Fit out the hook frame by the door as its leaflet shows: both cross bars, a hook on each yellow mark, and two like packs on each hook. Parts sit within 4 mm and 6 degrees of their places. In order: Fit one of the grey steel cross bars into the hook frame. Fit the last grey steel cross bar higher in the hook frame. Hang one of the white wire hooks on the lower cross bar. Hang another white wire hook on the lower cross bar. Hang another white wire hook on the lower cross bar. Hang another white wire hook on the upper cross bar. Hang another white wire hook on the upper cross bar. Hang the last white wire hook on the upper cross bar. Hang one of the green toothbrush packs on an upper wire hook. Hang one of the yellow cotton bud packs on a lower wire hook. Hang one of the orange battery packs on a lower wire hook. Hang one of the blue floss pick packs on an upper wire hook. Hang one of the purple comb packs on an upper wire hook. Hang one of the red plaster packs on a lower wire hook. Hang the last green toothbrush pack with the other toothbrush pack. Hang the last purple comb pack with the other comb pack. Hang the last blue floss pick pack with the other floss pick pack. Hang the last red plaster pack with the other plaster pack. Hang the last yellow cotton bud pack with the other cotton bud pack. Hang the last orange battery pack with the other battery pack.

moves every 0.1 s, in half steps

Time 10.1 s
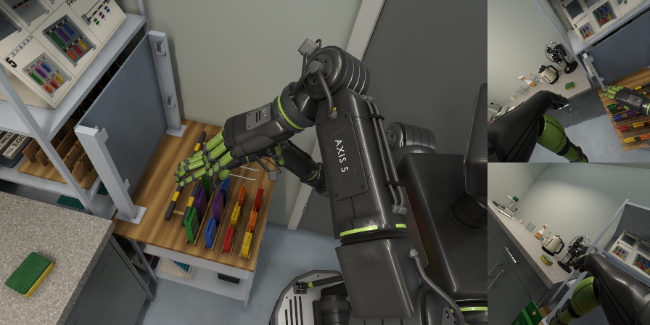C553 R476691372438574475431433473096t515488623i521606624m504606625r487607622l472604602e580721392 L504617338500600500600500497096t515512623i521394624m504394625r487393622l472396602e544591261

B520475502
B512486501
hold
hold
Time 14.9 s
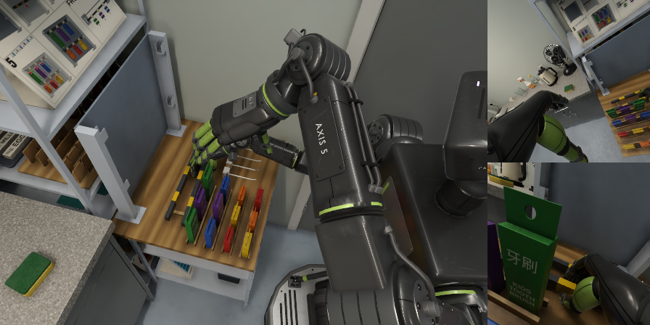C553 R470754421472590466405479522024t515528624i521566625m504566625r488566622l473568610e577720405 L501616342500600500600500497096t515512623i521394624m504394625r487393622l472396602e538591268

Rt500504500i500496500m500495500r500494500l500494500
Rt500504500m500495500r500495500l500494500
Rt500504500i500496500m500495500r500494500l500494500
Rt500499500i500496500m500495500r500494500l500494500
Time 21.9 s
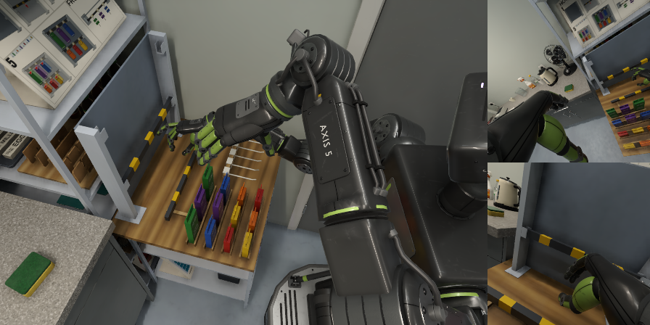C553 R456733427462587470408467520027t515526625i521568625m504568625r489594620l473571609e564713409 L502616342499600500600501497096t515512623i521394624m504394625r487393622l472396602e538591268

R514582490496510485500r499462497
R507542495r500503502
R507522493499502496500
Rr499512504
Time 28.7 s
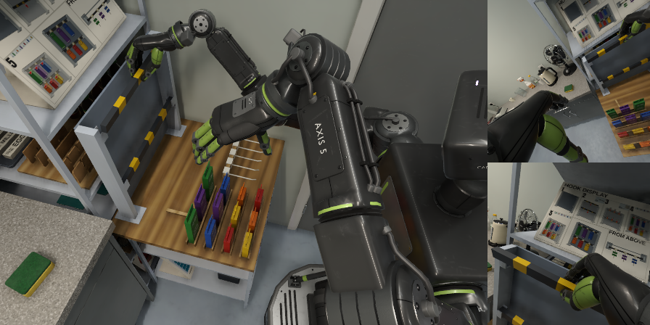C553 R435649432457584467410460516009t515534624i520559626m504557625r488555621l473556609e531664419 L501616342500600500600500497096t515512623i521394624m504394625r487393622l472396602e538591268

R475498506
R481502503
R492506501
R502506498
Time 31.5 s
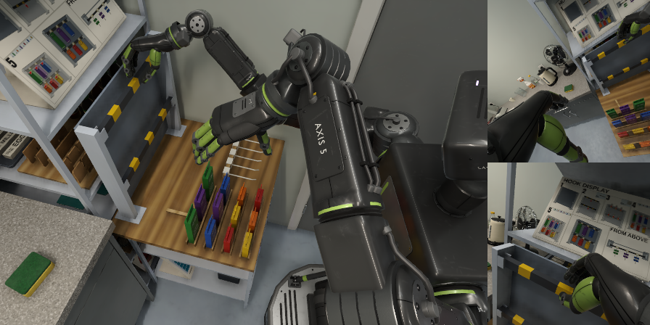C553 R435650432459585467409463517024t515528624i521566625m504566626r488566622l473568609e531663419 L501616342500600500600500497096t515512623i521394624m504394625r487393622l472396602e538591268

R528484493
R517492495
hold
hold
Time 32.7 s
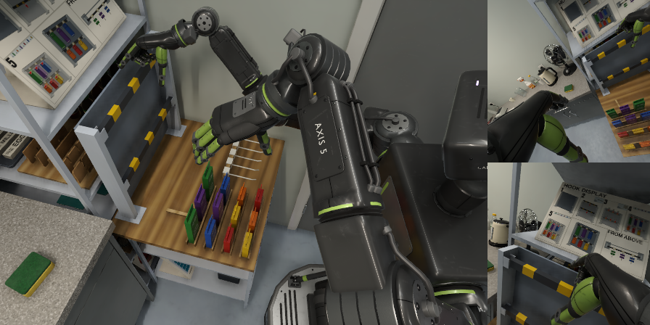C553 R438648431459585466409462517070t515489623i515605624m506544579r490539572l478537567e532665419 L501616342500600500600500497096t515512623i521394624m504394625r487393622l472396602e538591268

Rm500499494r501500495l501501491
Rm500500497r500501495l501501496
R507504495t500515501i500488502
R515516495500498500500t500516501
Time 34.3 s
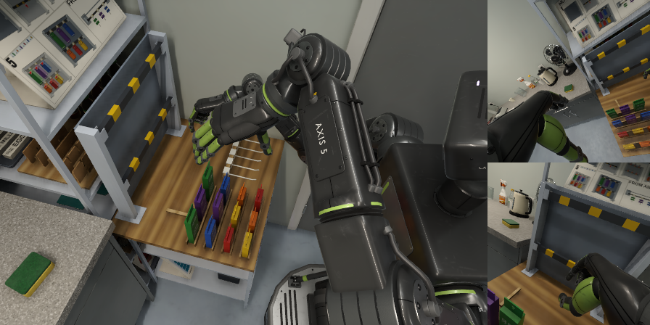C553 R473700427466589469406468512016t515525623i516568625m506543574r490540565l478539559e567711416 L501616342500600500600500497096t515512623i521394624m504394625r487393622l472396602e538591268

R563588487510512490500t500497501i500503501m500500501r500500501l500500501e573546466
R563588487510514488500t500504499i500495499m500500499r500500499l500500499e572542460
R561588486512514488500t500497501i500503501m500500501r500500501l500500501e572536460
R559588486513514486500i499502500e572530460
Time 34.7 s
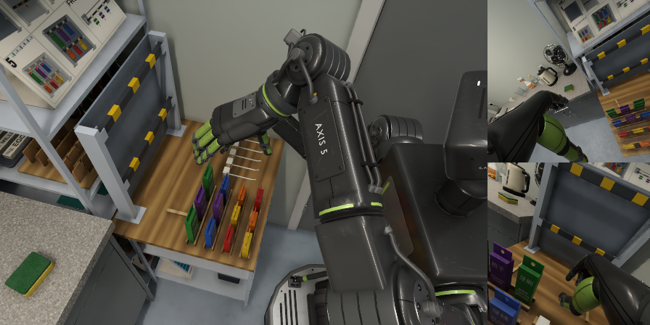C553 R486720425471593479405474519014t515526624i516567625m506543573r490540566l478539559e584720408 L501616342500600500600500497096t515512623i521394624m504394625r487393622l472396602e538591268

R553582489510514488500t500497501r500500501e562524460
R538574490510510492500
R523558494507506495500
R511538496
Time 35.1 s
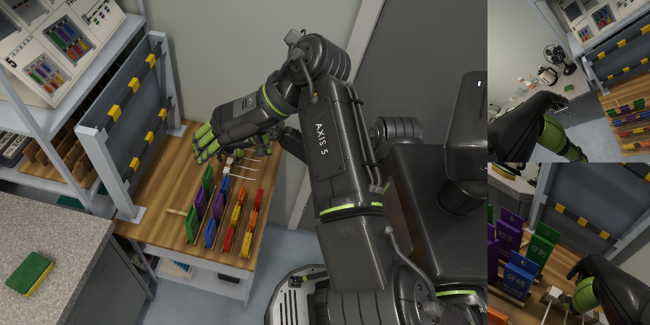C553 R495737424476596488405479525019t515523625i515570625m506543574r490540567l479539560e595724401 L501616342500600500600500497096t515512623i521394624m504394625r487393622l472396602e538591268

R505518497
R502506498
hold
hold
R500504498
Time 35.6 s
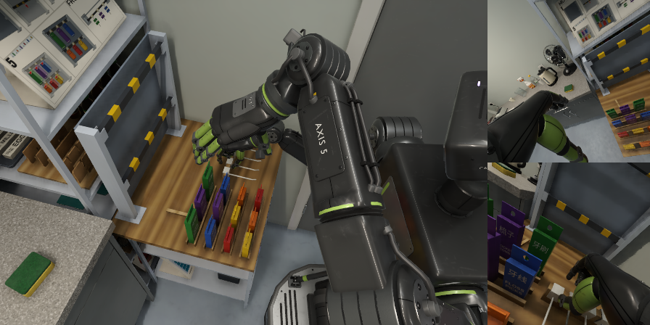C553 R495739424476596488405480525019t515523625i515570625m506543574r490540567l479539560e596724400 L501616342500600500600500497096t515512623i521394624m504394625r487393622l472396602e538591268

R500514498500502498500
R503524496498502498500
R503526496
R502524498
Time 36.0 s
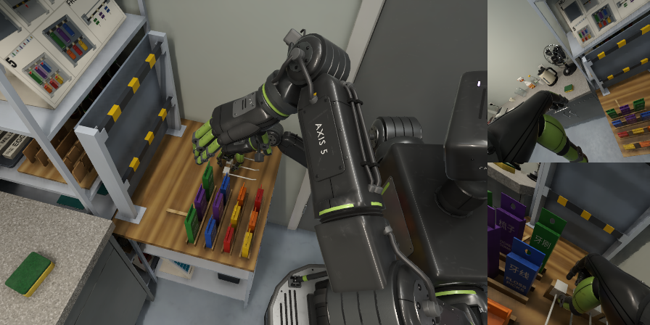C553 R495744423477596487405481526019t515523625i515570625m506543574r490540567l479539560e597724399 L501616342500600500600500497096t515512623i521394624m504394625r487393622l472396602e538591268

R502514498t500506500i500496500
R502506498
Rt500506500i500496500
Rt500505500i500496500
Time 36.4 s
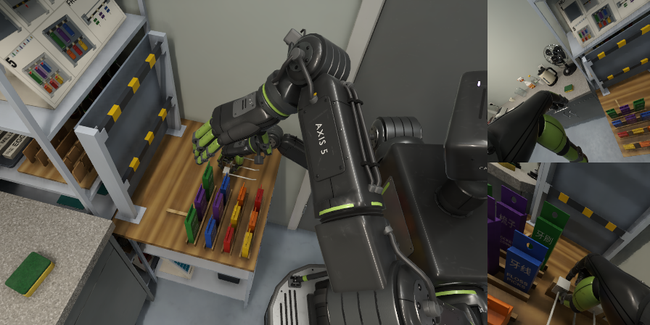C553 R495746423477596487405481526012t515528625i515567625m506543574r490540567l479539560e597725398 L501616342500600500600500497096t515512623i521394624m504394625r487393622l472396602e538591268

Rt500505500i500496500
Rt500500499i500496500
Ri500498500
Rt500506498i501496499m500500499r500500499l500500499
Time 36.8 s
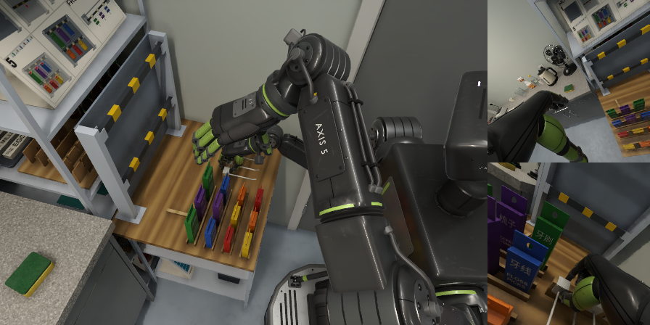C553 R495746423477596487405481526009t515530624i515564626m506543574r490540567l479539560e597725398 L501616342500600500600500497096t515512623i521394624m504394625r487393622l472396602e538591268

R500496498t501512497i502492497m500500497r500500497l500500497
R500488498t501516496i502489496l501500497
R500474498m500500497r500500497
R500454500t501513497i501489497m500500497r500500497l501501497
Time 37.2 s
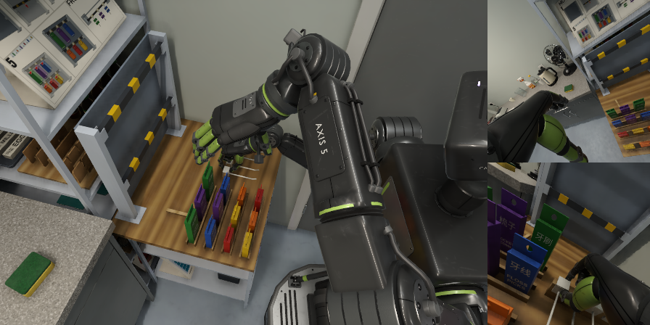C553 R495744423477596487405481526006t515532624i516563625m506543571r490540564l479539557e597724399 L501616342500600500600500497096t515512623i521394624m504394625r487393622l472396602e538591268

R494440499m500500497r500500497
R480430499m500500497r500500497
R462426497m500500497r500500497l500500498
R444424496e419482520
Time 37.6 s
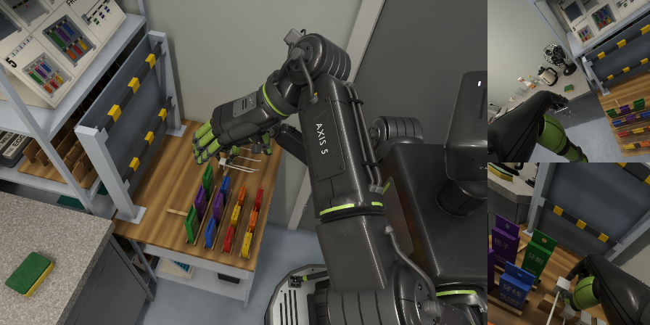C553 R491731423477596487405481526006t515532624i515563625m507543568r490540560l479540554e589723403 L501616342500600500600500497096t515512623i521394624m504394625r487393622l472396602e538591268

R430426494m500500497r500501497l500500498e406476516
R422428493
R420430492502500498500
R419434488m500501498r499501499l500501499
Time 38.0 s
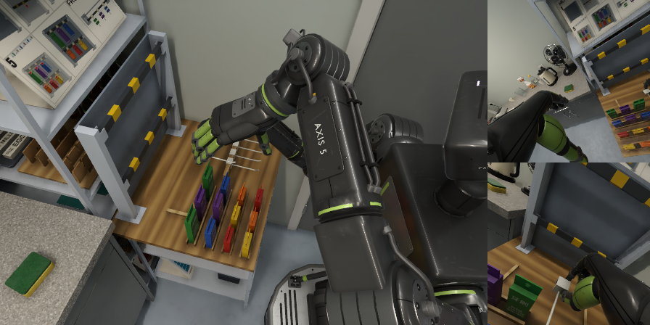C553 R477718423477597487405481526006t515532624i515563625m507543565r490541558l479540552e569716407 L500616342500600500600500497096t515512623i521394624m504394625r487393622l472396602e538591268

R416438481500500500500
R414446471
R413456465t502513496m500501499r500501499l500501499
R410464458
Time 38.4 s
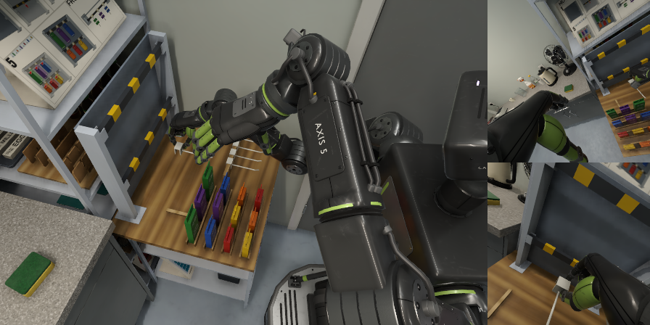C553 R455705417478597487405482526007t515532624i515563625m507545563r490542557l478541552e550706405 L501616342500600500600500497096t515512623i521394624m504394625r487393622l472396602e538591268

R408472458
R406478457500500500500
R410486460
R420496470
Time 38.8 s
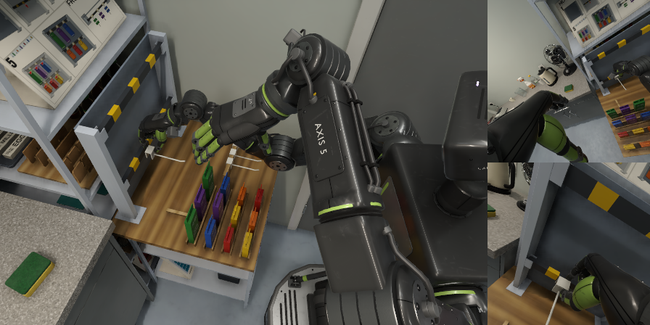C553 R435701409479597487405483526007t515532624i515563625m507545563r490542556l478542551e535693400 L501616342500600500600500497096t515512623i521394624m504394625r487393622l472396602e538591268

R432504480
R455506490
R476508496
R492506499
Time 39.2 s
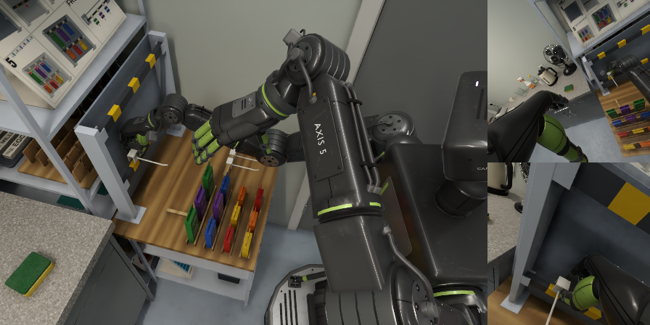C553 R424702407479597487405483526007t515532624i515563625m507545563r490542556l478542551e529684397 L500616342500600500600500497096t515512623i521394624m504394625r487393622l472396602e538591268

hold
hold
hold
hold
hold
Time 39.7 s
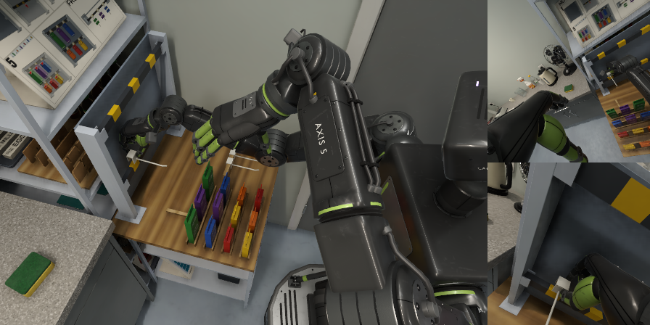C553 R424703407479597487405482526007t515532624i515563625m507545563r490542556l478542551e529684397 L501616342500600500600500497096t515512623i521394624m504394625r487393622l472396602e538591268

R500502500496498497500
R496510499493498495500
R496514499495498495500
R500518498496498497500
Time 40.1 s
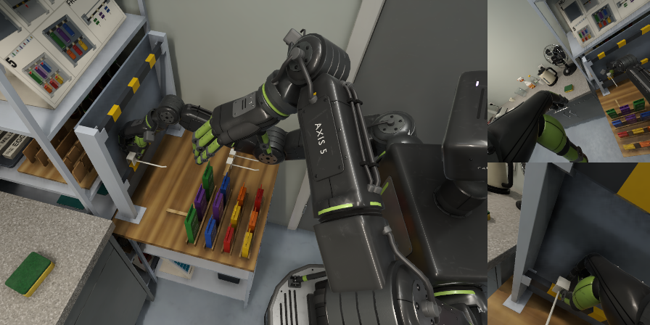C553 R422706407482597483404486525007t515532624i515563625m507545563r490542556l478542551e528681397 L501616342500600500600500497096t515512623i521394624m504394625r487393622l472396602e538591268

R502522498
R502530498
R503528496
R505522497
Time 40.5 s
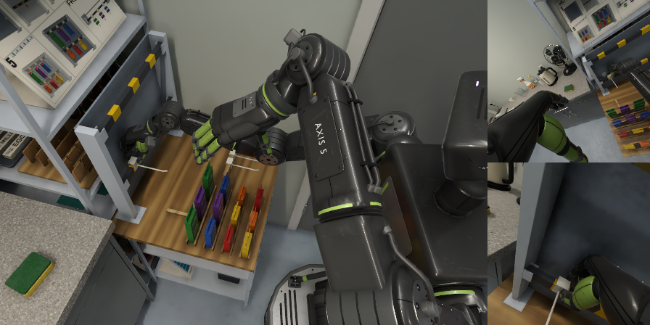C553 R422712407482597482404487525007t515532624i515563625m507545563r490542556l478542551e528682397 L501616342500600500600500497096t515512623i521394624m504394625r487393622l472396602e538591268

R504512499
hold
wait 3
Rt501506498i501494498
R503496496498500502500t499500500i500500501
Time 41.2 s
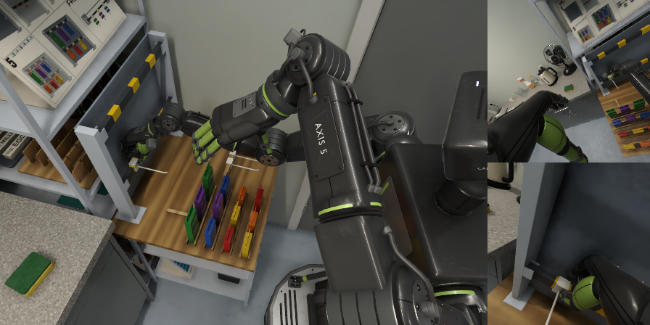C553 R422714407482597482404487525007t516532624i515563625m507545563r490542556l478542551e528683397 L501616342500600500600500497096t515512623i521394624m504394625r487393622l472396602e538591268

R505496497t500498500i500502500
R505494497502500500500t500496500i500504500
R505488497502500498500t500493500i500505500m500500502r500499502l500499501
R507480497t500497500i500502500m500499505r500498503l500500503
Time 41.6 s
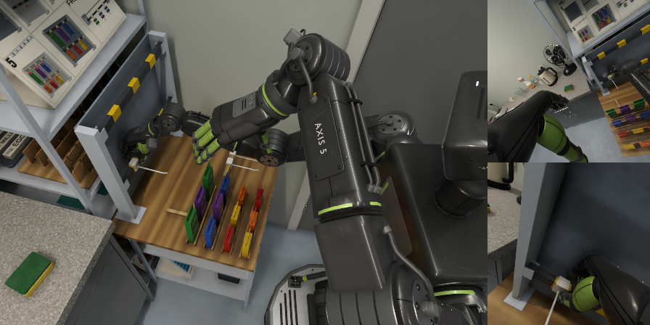C553 R423713407482597482404486525012t515529624i515566625m507545563r490542556l478542551e529683397 L501616342500600500600500497096t515512623i521394624m504394625r487393622l472396602e538591268

R514472500t500495500i500503500m500498507r500499506l501498505
R527474507500498500500m500499507r500499504l500499503
R548488516m500498504l501497504
R571506525498498498500t500499500m500499503r500500502
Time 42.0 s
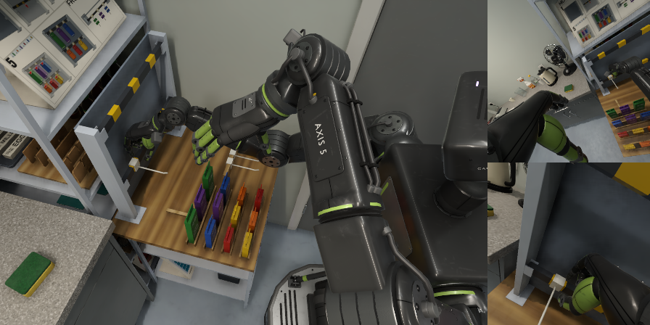C553 R428709409482597482404486524018t515524624i515570625m507543571r490540562l478540556e532688399 L501616342500600500600500497096t515512623i521394624m504394625r487393622l472396602e538591268

R586520529498496498500m500500502r500500502l501499503
R594528533498496498500r500500502
R596532533m499501502r500500502
R596532533r500500502l500500501
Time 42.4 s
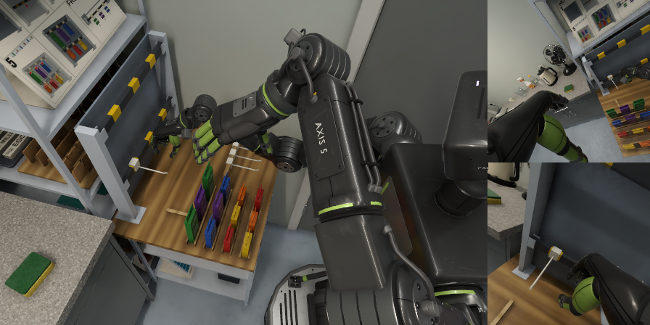C553 R447715416483597481403488523019t515523624i515570625m507543573r490540564l479539559e546703405 L501616343500600500600500497096t515512623i521394624m504394625r487393622l472396602e538591268

R596532531500498500500r500500502
R598534533e581548514
R598534533502500500500
R598532533504502503500
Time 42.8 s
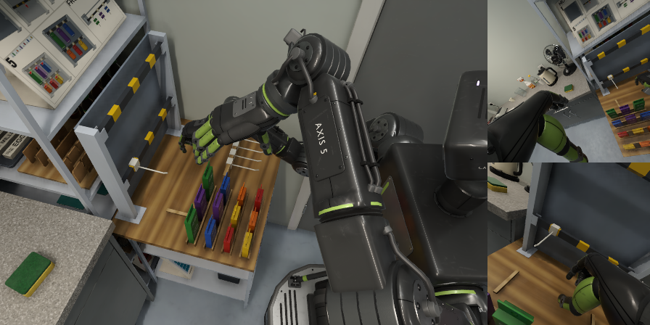C553 R468722423482597482403487522019t515523624i515571625m506543574r490540566l479539559e564713408 L501616342500600500600500497096t515512623i521394624m504394625r487393622l472396602e538591268

R596532531504502503500
R596532531504504503500
R594534531505504505500
R587536527505504505500
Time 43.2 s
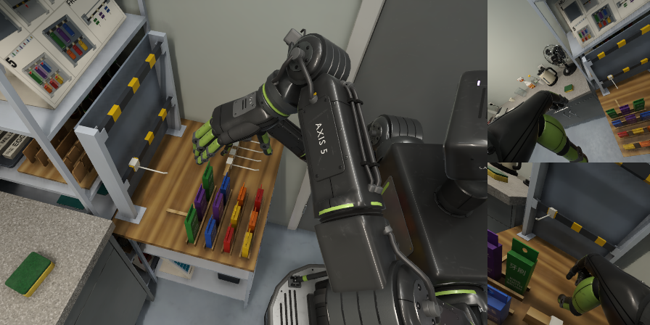C553 R488729431479597486405482524019t515523624i515571625m506543574r490540566l479539559e585720408 L501616342500600500600500497096t515512623i521394624m504394625r487393622l472396602e538591268

R568538520504504503500e568516481
R544538514502502502500
R521532506
R508522501
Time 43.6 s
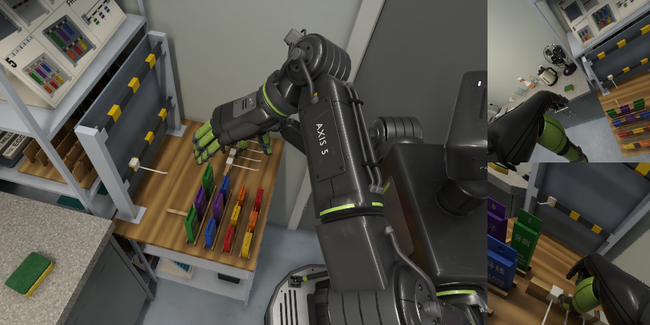C553 R498737434476596488405480526019t515523624i515571625m506543574r490540566l479539559e596722405 L501616342500600500600500497096t515512623i521394624m504394625r487393622l472396602e538591268

R502510498
hold
hold
hold
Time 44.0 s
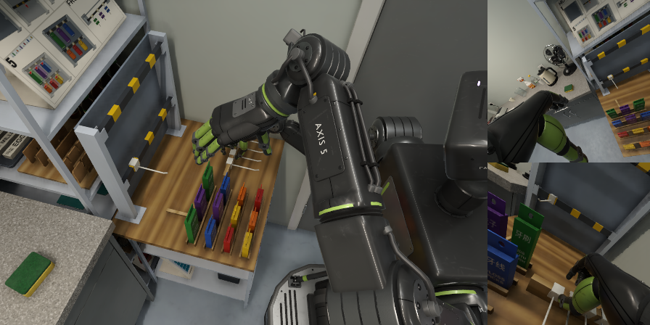C553 R498739434477596488405480526019t515523624i515571625m506543574r490540566l479539559e597722405 L501616342500600500600500497096t515512623i521394624m504394625r487393622l472396602e538591268

R502504498
R502514498
R501522496
R501526496
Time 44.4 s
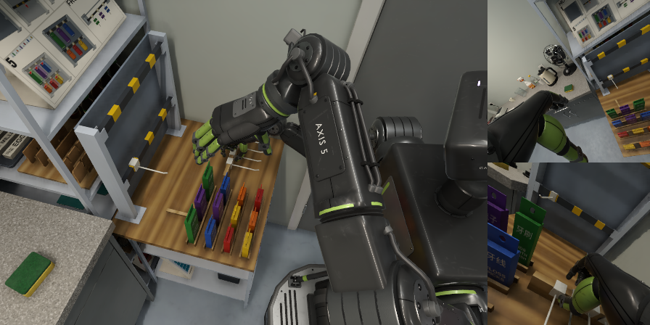C553 R498743434477596488405480526019t515523624i515571625m506543574r490540566l479539559e597723404 L501616342500600500600500497096t515512623i521394624m504394625r487393622l472396602e538591268

R502524498
R502514498t500505500i500495500
R502506498
R502500498502502500500t500505500
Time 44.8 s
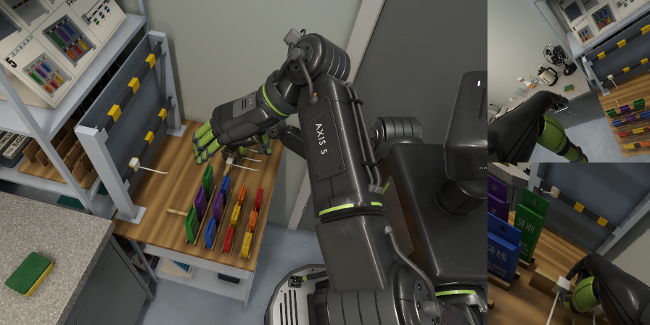C553 R498746434477596488405480526014t515527624i516568625m506543574r490540566l479539559e598723403 L501616342500600500600500497096t515512623i521394624m504394625r487393622l472396602e538591268

Rt500504500i500495500
Rt500504500i500495500
Rt500504500i500495500
Rt500504500i500499500
Rt500504499i500495499
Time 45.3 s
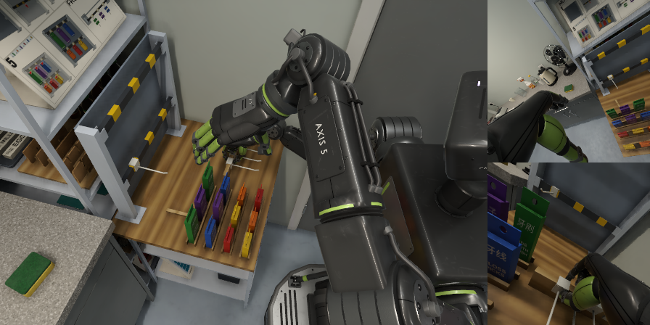C553 R498746434476597489406480526008t515531625i515564626m506543574r490540566l479539559e598723402 L501616342500600500600500497096t515512623i521394624m504394625r487393622l472396602e538591268

R500496498t500508497i501490497m500500498r500500498l500501498
R500488498t501512496i502485495m500500497r500500497l501500497
R500474498l501501497
R500454498t501513496m500500497r500500497l501501497
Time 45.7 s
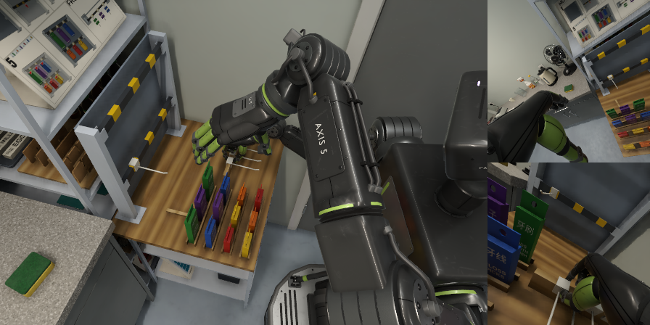C553 R498744434477597489406480526007t515531624i515562625m506544571r490540563l479539557e598723403 L501616342500600500600500497096t515512623i521394624m504394625r487393622l472396602e538591268

R494440499m500500497r500500497
R476434500m500500497l500500498
R456434498m500500497r500500497l500500498
R432438496
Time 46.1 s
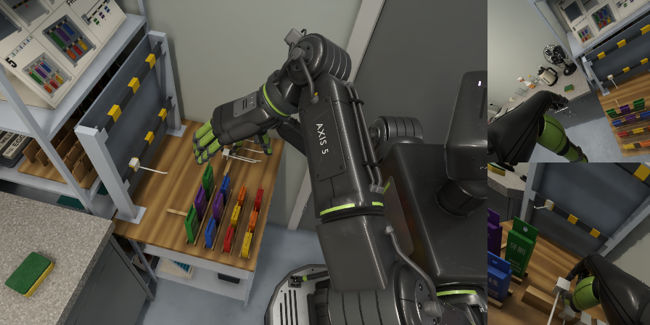C553 R493731434476597489406480526007t515531624i516562625m506544568r490540560l479540554e590721408 L501616342500600500600500497096t515512623i521394624m504394625r487393622l472396602e538591268

R415444497m500500497r500501497l500501498e403474520
R407446498e398468515
R407446498500500500500t502514496m500500497l500501498
R407444496r500501499
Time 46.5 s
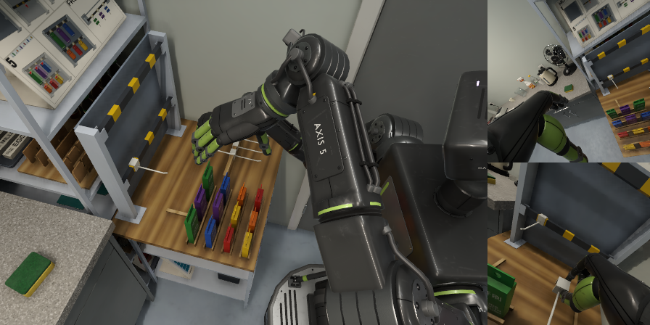C553 R473720434477597488405481526007t515531624i516562625m506544565r490541558l479541552e570714412 L500616342500600500600500497096t515512623i521394624m504394625r487393622l472396602e538591268

R407444496500500500500
R407446498m500501499r499501499l500501499
R407446498500500500500
R409448498
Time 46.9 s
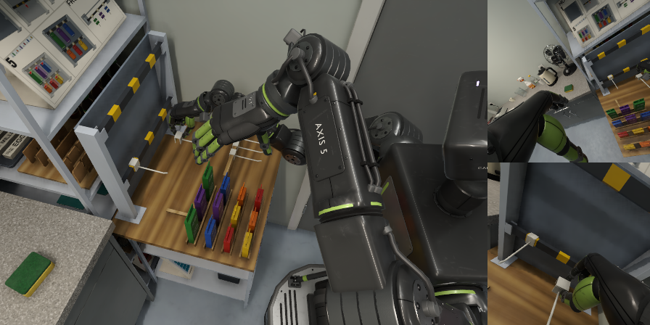C553 R455711434478597488405482526007t515531624i516562625m506544563r490542557l478542551e550701413 L501616342500600500600500497096t515512623i521394624m504394625r487393622l472396602e538591268

R409450498r500502499
R419466498
R433480499
R455494500502500500500
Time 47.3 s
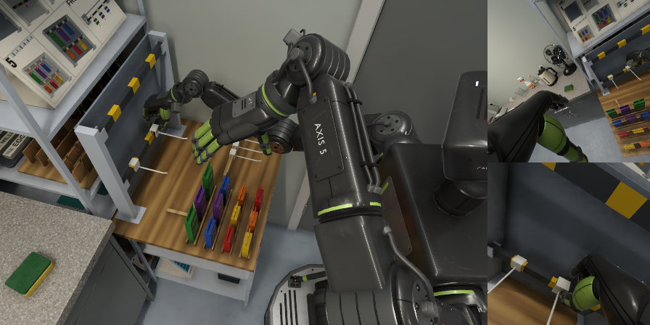C553 R436703434479597487405483526007t515531624i516562625m506545563r490543556l478542550e536685411 L500616342500600500600500497096t515512623i521394624m504394625r487393622l472396602e538591268

R476500500
R492502499
R500500498
hold
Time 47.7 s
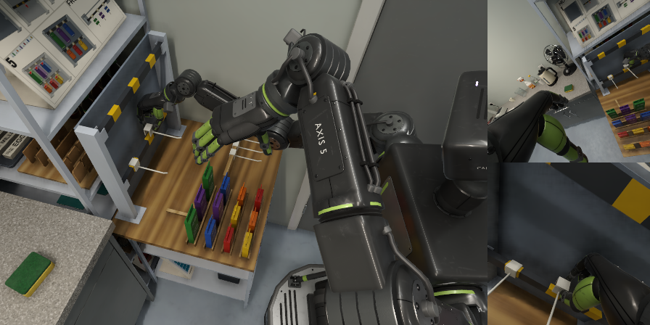C553 R431703435479597488405483526007t515531624i516562625m506545563r490543556l478542550e533682411 L501616342500600500600500497096t515512623i521394624m504394625r487393622l472396602e538591268

hold
hold
hold
R498502498496500499500
R496506499492502497500
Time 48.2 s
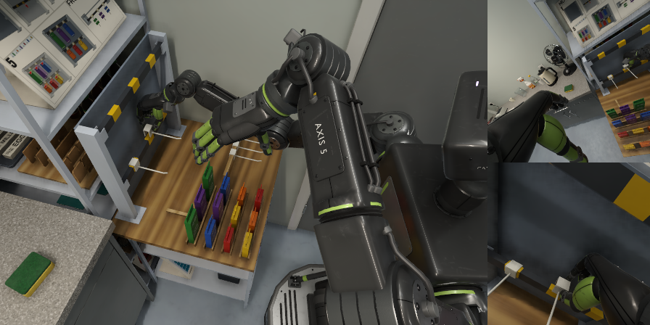C553 R431704435479597486405483526007t515531624i516562625m506545563r490543556l478542550e533681411 L501616342500600500600500497096t515512623i521394624m504394625r487393622l472396602e538591268

R494508501490502496500
R494512501490500496500
R498514500
R502516498
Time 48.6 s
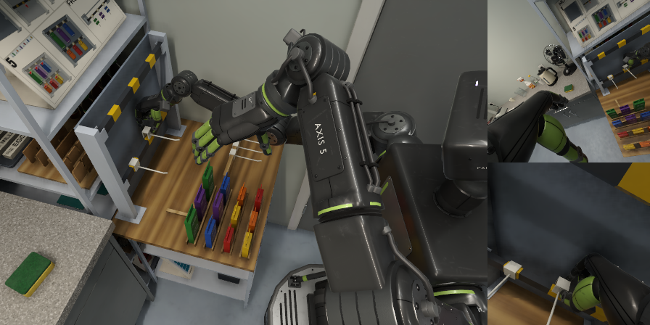C553 R429707435482596481405487527007t515531624i516562625m506545563r490543556l478542550e531677411 L500616342500600500600500497096t515512623i521394624m504394625r487393622l472396602e538591268

R505522497
R503526496
R503524496
R505516497
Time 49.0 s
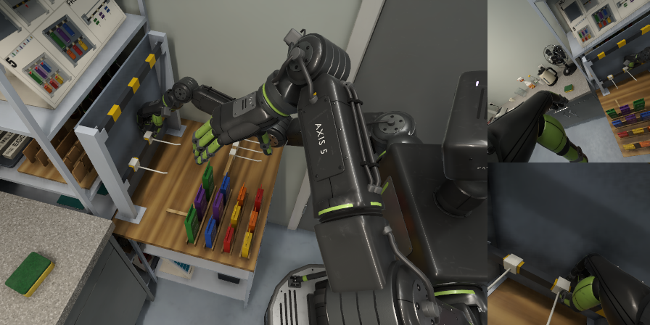C553 R429713435482596481405487527007t515531624i516562625m506545563r490543556l478542550e531678410 L501616342500600500600500497096t515512623i521394624m504394625r487393622l472396602e538591268

R505508497
hold
hold
hold
R502498498498500500500t501511497i501491498
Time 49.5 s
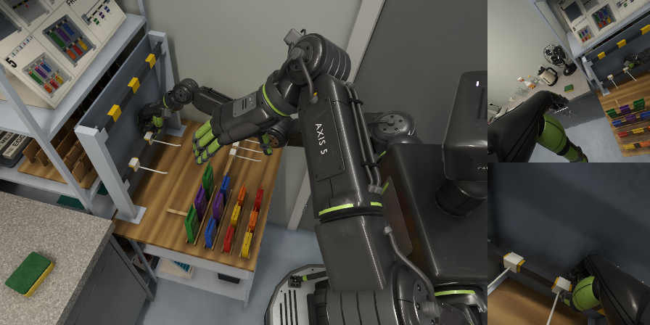C553 R429714435481596481405487527007t515531624i516562625m506545563r490543556l478542550e532679410 L501616342500600500600500497096t515512623i521394624m504394625r487393622l472396602e538591268

R504496499t500504499i500497499
R505496497t500499500i500501500
R505496497502500500500t500497500i500503500
R505488497t500495500i500504500
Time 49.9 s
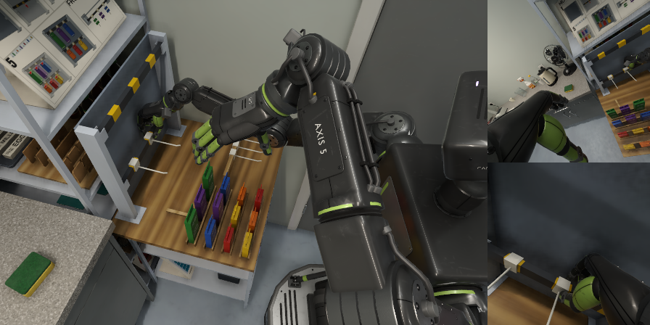C553 R429714435482596481405487527010t515529624i515564625m506545563r490543556l478542550e532679410 L501616342500600500600500497096t515512623i521394624m504394625r487393622l472396602e538591268

R507480497t500498500i500501500m500500502r500499502l500499501
R516472499t500495500i500505500m500499504
R531472499502496500500r500498506l501498505
R555490501504492503500m500497505r500499504l501499503
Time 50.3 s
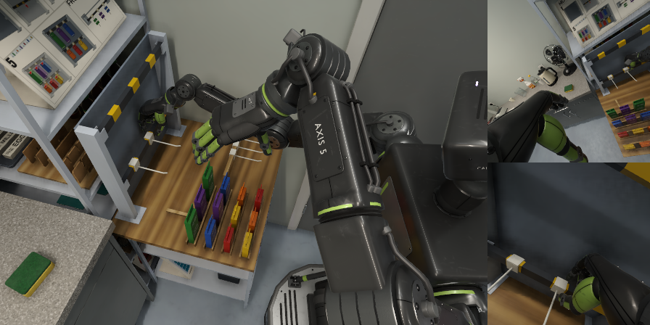C553 R431710435481596481405487527015t515526624i515568625m506544566r490542557l478541551e534682411 L501616342500600500600500497096t515512623i521394624m504394625r487393622l472396602e538591268

R579510504506488503500m500498504l501499506
R594526506508488503500m500500506r500498504l500499504
R600532507508488503500m500501503l500499504
R603536506510490504500m500500502l500500502
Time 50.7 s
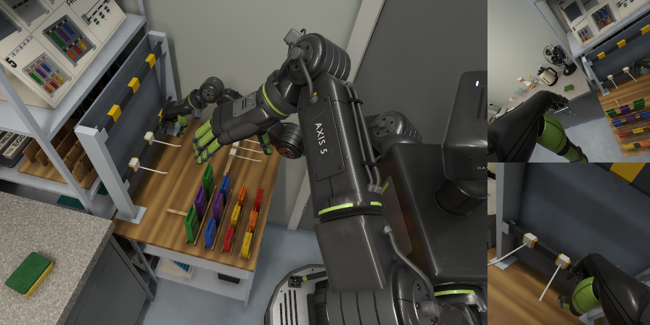C553 R451714437480597486403483517018t515523624i515570625m506543572r490540564l478539558e549699415 L501616342500600500600500497096t515512623i521394624m504394625r487393622l472396602e538591268

R603536506512494502500m500501502r500500502e591566504
R603538504514500500500
R603538504516504499500
R605536504521510498500
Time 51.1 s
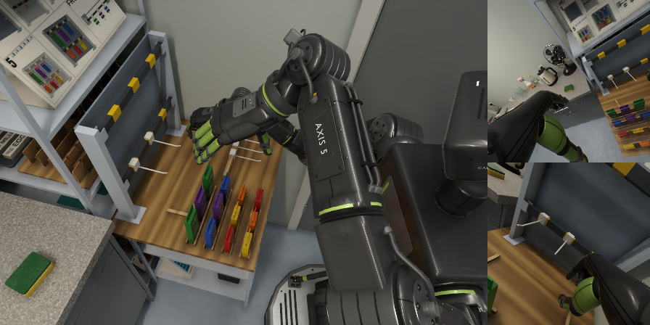C553 R473722439479598496403480515019t515523624i515570625m506543574r490540566l478539559e570713415 L501616342500600500600500497096t515512623i521394624m504394625r487393622l472396602e538591268

R603536504523514496500
R599538503523516494500
R591540502521516494500e585530464
R571542500519514495500
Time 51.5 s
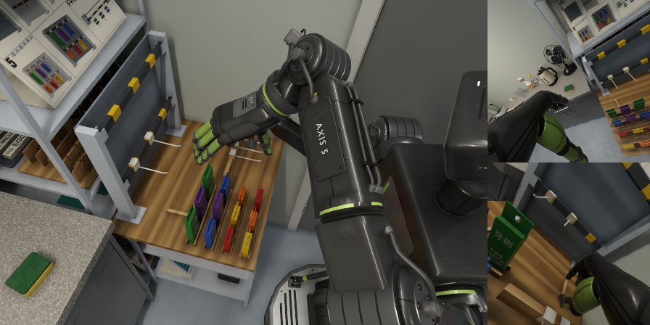C553 R494731440483597515405480522019t515523624i515570625m506543574r490540566l478539559e591720410 L501616342500600500600500497096t515512623i521394624m504394625r487393622l472396602e538591268

R549544500513510496500
R526536501507506497500
R510524500
R502512498
